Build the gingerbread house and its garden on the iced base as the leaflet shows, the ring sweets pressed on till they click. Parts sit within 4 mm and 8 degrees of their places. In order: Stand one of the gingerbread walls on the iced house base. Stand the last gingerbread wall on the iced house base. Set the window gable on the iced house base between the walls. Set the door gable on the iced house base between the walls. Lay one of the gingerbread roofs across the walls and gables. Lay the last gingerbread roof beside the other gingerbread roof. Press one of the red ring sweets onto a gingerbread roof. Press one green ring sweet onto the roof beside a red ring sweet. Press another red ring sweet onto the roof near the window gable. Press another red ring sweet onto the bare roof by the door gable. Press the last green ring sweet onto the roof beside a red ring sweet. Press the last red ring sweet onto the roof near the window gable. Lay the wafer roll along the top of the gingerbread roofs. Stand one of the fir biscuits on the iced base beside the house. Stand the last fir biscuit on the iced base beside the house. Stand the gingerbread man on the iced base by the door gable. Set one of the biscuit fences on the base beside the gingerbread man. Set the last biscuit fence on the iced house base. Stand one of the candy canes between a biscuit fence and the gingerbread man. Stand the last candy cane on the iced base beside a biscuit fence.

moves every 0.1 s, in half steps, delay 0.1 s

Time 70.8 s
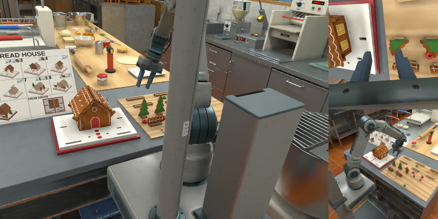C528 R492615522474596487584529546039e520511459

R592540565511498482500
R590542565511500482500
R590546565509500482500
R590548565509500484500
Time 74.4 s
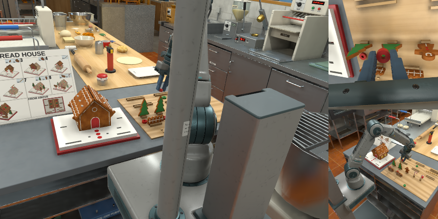C528 R503619527471595486583532545022e526513463

R412470430487502523500
R412472430487500523500
R412476428485500523500
R410480427485502523500
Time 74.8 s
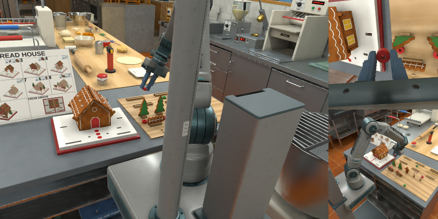C528 R485613512456587478577549540022e525509456

R410482427487502523500
R410488427487502523500
R412494430487502523500
R418506438488502520500
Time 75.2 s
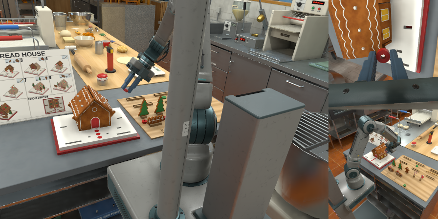C528 R466610497442576471568565534022e523507453

R428518445492500514500
R450526463496500507500
R470524481499500504500
R488516492
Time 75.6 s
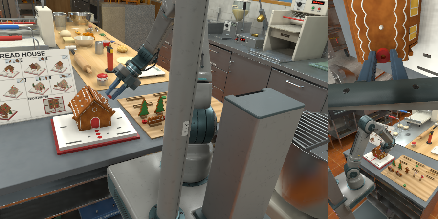C528 R454615489437571469564571531022e521508455

hold
hold
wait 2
R500500500
R499502496
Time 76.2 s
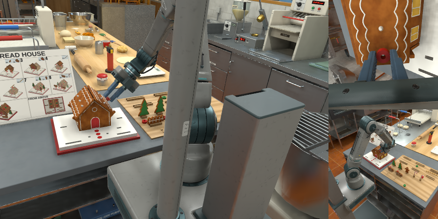C528 R454615489436571469563571531022e521509456

R498504491
R499504489
R499504489
R498506491
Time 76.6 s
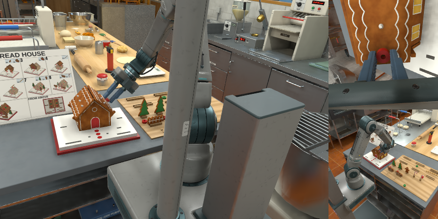C528 R453616487436571469563571531022e521509455

R495508495
R493508496
R491508495
R493508496
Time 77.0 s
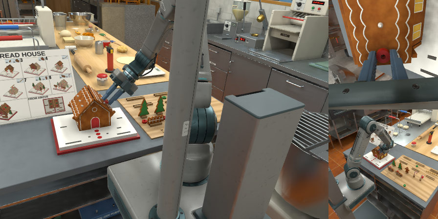C528 R452618486436571469563571531022e520509456

R493508496
hold
hold
R498502499500500500510
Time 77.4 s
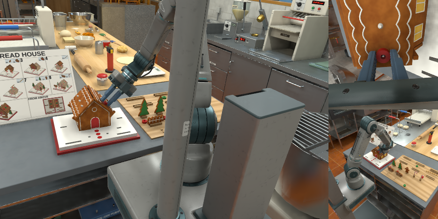C528 R451619485436571469563571531023e520509457

hold
hold
hold
R502498501
R509488505
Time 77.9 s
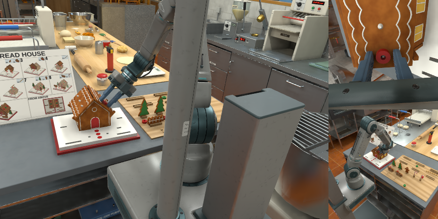C528 R451619485436571469563571531033e520510457

R521476512501500498500
R538470536504500495500
R552472558505500491500
R561486577508498486500
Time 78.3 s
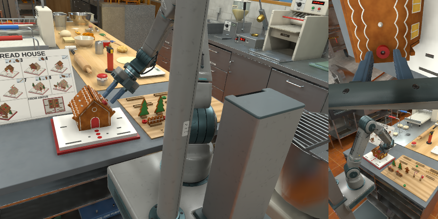C528 R457614490438573470565569532033e522508454

R564500589510498480505
R565510593512498479500
R565514593513498477500
R565518593513498477500
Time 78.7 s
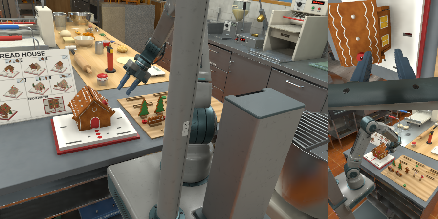C528 R471614509449582475573557538038e522511459

R563520593513498477500
R565524595512500479500e485530539
R565524595512498479500e484534541
R563526593513498477500
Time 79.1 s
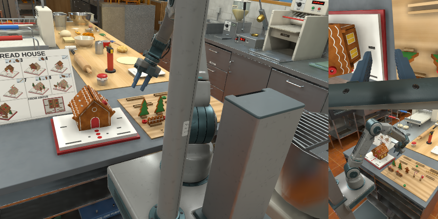C528 R485619528464591482581541543038e519517468

R563530593515498477500
R561532592515498477500
R561532592513498477500
R560536590512498479500
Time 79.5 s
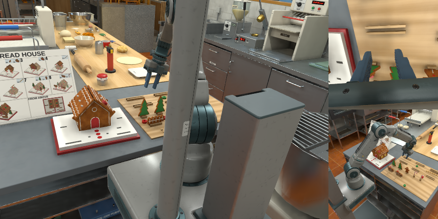C528 R498625548480597490585522547038e518527478

R560540590512498479500
R557548585512498479500
R551552577512498480500
R535550553508500488500
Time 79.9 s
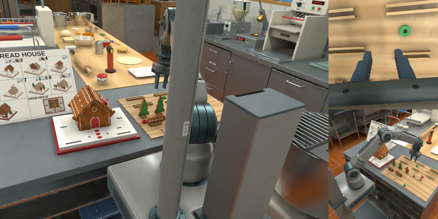C528 R511634566496600497587505550038e516541488

R519542528504500495500
R506526510502500499500
hold
hold
